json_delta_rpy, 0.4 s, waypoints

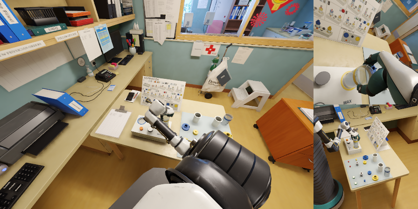R 361 -436 942, 0 0 -100, 5 -100 0, 52, tips 15 12 124, 24 79 125, 7 80 125, -10 42 56, -22 42 51. Base. Head -43 45. Camera 50 -60 1561, 52 -48 -71, -68 -73 0

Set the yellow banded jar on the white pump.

{"arm": {"position": {"x": -1.2, "y": -0.9, "z": -15.5}, "grip": 0.39, "thumb": {"thumb_x": 1.0, "thumb_y": 22.9, "thumb_z": -3.2}, "index": {"index_x": -1.8, "index_y": -11.4, "index_z": -2.1}, "middle": {"middle_x": -0.2, "middle_y": -11.4, "middle_z": -2.3}, "ring": {"ring_x": -0.5, "ring_y": -0.5, "ring_z": 0.6}, "little": {"little_x": 0.4, "little_y": 0.0, "little_z": -0.1}}, "base": {"forward": -0.1, "left": 0.1, "turn_left": 0.0}}
